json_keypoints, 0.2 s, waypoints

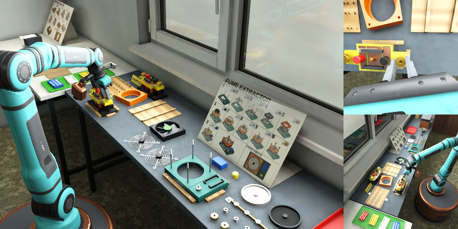R 374 414 102, 22 13 -97, 50 -87 0, 25. Base. Camera 180 -1197 894, 27 83 -49, 95 -32 -2
{"arm": {"points": [347.5, 398.7, 218.5, 362.6, 433.7, 102.5, 385.1, 394.8, 102.4]}, "base": [0.0, 0.0, 0.000]}

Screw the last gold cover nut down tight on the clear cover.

{"arm": {"points": [347.7, 399.2, 214.6, 359.7, 439.5, 98.5, 388.0, 389.0, 98.4]}, "base": [-0.1, 0.1, 0.000]}
